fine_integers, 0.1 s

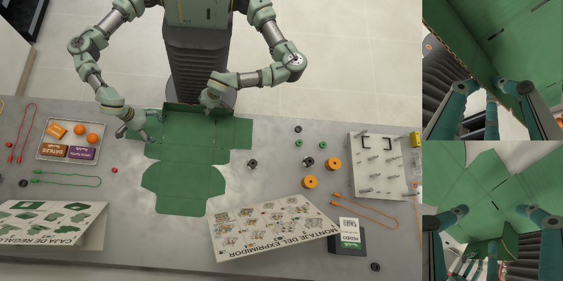R 589 -156 103, 2 39 -92, -94 -30 -15, 86, tips 0 -51 146, 44 25 147, -44 25 147. L 459 67 77, 0 -21 -98, 100 -2 0, 0, tips 0 8 146, 6 -5 144, -5 -5 146. Base. Camera 951 102 1149, -30 0 -95, -7 100 2
58948,-15619,10269,-22720,16093,3084,8584,0,-5135,14627,4378,2532,14662,-4400,2546,14660,45901,6745,7745,21372,20865,-2236,0,0,813,14607,563,-504,14430,-480,-506,14554,0,0,0

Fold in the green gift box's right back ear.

63697,-17247,8144,-23163,14182,3181,8641,0,-5128,14630,4439,2506,14608,-4429,2520,14606,46438,6714,10915,21380,20860,-2245,1759,0,-1233,13369,-1514,892,12811,1795,998,12644,-13,-11,0
